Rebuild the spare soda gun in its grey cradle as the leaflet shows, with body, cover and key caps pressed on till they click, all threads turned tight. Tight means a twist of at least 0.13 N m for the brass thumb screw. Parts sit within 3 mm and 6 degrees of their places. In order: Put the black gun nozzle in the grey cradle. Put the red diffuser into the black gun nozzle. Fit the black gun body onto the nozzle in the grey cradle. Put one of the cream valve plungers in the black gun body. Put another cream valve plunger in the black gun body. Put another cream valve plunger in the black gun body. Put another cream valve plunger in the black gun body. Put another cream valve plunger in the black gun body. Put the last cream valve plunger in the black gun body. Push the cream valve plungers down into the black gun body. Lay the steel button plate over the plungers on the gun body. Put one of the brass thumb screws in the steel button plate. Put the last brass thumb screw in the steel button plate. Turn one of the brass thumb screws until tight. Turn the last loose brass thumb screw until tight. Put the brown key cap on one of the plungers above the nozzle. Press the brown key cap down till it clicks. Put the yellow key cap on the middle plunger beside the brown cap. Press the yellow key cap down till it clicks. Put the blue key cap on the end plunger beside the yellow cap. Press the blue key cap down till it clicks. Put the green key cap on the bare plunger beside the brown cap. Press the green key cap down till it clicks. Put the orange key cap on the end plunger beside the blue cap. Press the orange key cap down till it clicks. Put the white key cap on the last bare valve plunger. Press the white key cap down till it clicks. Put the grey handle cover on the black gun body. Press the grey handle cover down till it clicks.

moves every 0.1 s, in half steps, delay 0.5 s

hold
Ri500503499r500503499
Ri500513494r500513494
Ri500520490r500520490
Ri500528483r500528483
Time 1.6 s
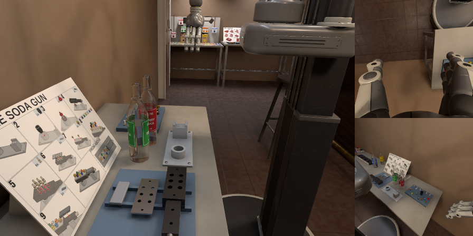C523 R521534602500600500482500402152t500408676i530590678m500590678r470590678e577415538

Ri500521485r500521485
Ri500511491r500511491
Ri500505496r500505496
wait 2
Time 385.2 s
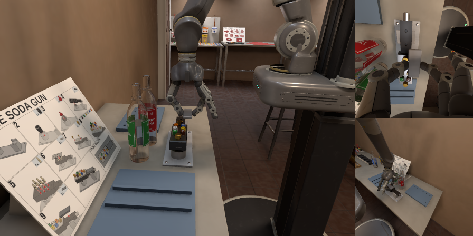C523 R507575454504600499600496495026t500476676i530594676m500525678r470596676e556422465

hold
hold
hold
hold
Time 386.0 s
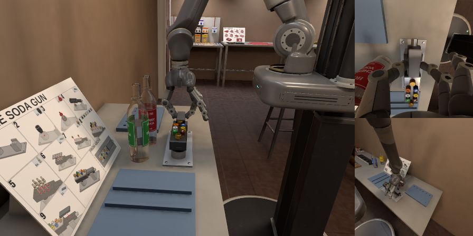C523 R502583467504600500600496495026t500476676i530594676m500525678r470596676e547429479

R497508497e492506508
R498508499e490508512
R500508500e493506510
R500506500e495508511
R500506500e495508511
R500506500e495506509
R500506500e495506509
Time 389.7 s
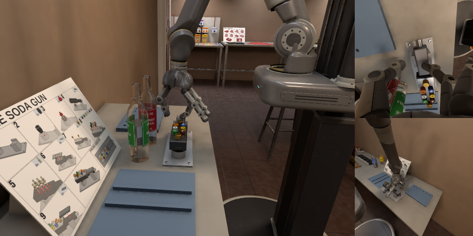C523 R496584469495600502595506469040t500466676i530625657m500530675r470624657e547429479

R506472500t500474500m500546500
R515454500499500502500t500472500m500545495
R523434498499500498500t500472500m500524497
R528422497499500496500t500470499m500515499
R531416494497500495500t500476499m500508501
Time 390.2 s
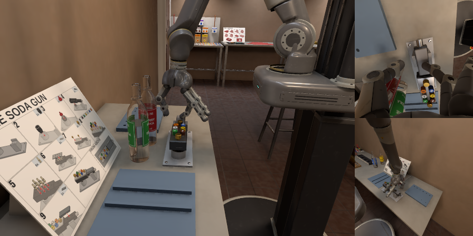C523 R496584469495600502595505469043t500464676i530625657m500531677r470624657e547429479

R529420492498500493500
R520444495
R509470498
R505482497497500497500e515498500
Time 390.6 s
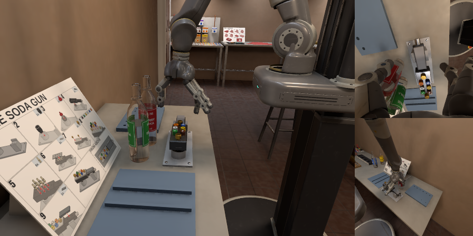C523 R498576469494600502595506469121t500435677i530625657m500580677r470624657e558423477

R504482499e514498510
R506482500e516498511
R505482497501500498500e516500509
R504484499e515500506
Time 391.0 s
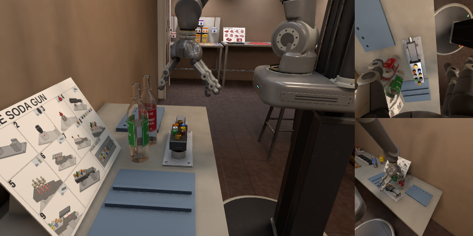C523 R505557468497600501595503469152t500408676i530625657m500591677r470624657e575417468

R504484499e515498506
R506484500e516498509
R506484500e516500509
R507484498e516500509
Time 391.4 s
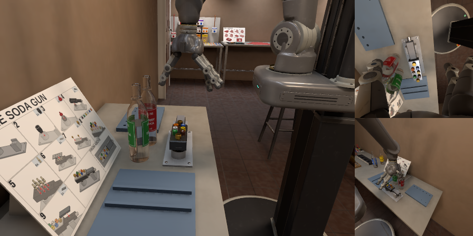C523 R506554468499600500595501469152t500407676i530625657m500591678r470624657e578416468

R507484498498500499500e516500511
R506488500e514502516
R504492501e511504522
Re504502514
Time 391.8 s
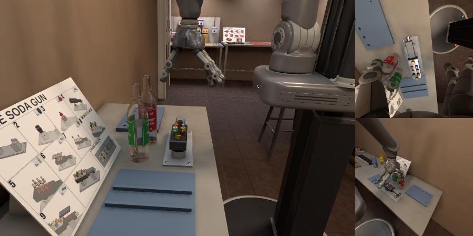C523 R507550467499600500595501469152t500407676i530625657m500591678r470624657e582416469

R500498500
hold
hold
hold
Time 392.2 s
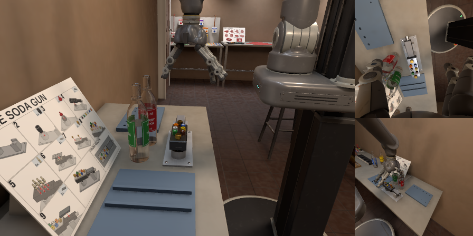C523 R508546467500600500595500469152t500407676i530625657m500591678r470624657e586416471

hold
hold
hold
hold
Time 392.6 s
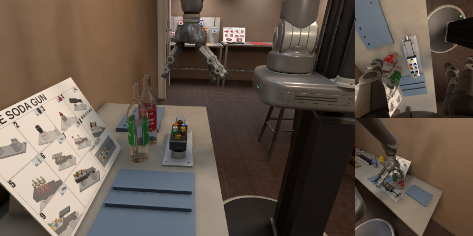C523 R508545467500600500595500469152t500407676i530625657m500591678r470624657e587416473

hold
hold
hold
hold
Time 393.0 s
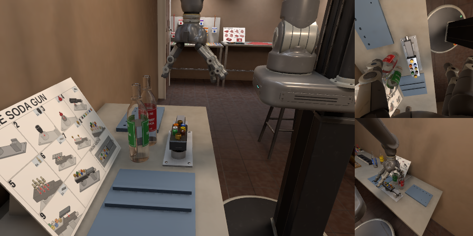C523 R508545467500600500595500469152t500407676i530625657m500591678r470624657e587416473

hold
hold
hold
hold
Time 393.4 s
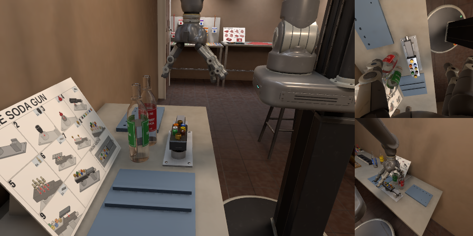C523 R508545467500600500595500469152t500407676i530625657m500591678r470624657e587416473

done
